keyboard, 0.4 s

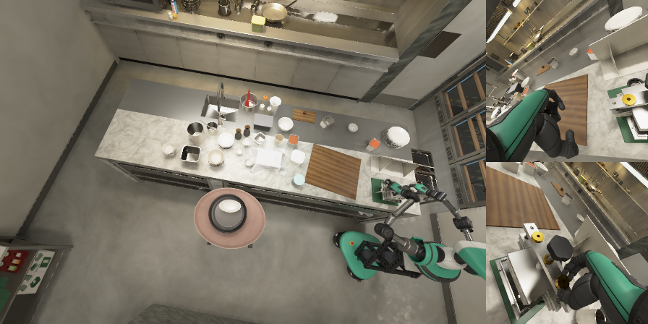R 1572 1688 428, 1 100 0, -36 0 93, 23, tips 15 27 124, 23 67 125, 6 63 125, -10 40 59, -22 41 53. L 1312 1595 413, -1 100 0, 22 0 -98, 26, tips 16 -18 106, 17 -76 107, 6 -43 74, -10 -40 66, -21 -39 59. Base. Camera 1925, 5 93 37, 100 -5 0

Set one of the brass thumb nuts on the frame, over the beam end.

R> d10 r38 q11 x15 thumb -1 2 -1 ring -1 2 -2 little 0 1 -2 L> x1
